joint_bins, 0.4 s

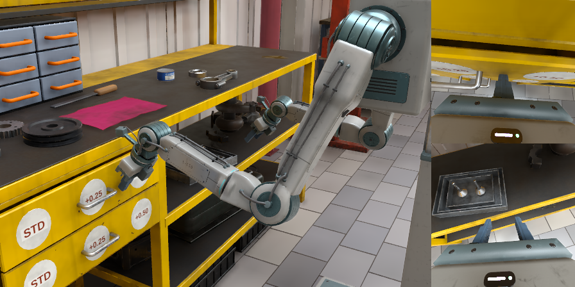R joints 9 12 91 4 -59 13, 644 -356 148, 64 -12 -76, -19 -98 0, 50. L joints 16 21 93 20 -73 2, 662 392 224, 57 1 -82, 2 -100 0, 0. Torso joints 711. Camera -220 1315 816, 50 -80 -35, -85 -53 0

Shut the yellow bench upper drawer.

129 128 126 128 128 128 117 132 126 122 126 129 125 0 128
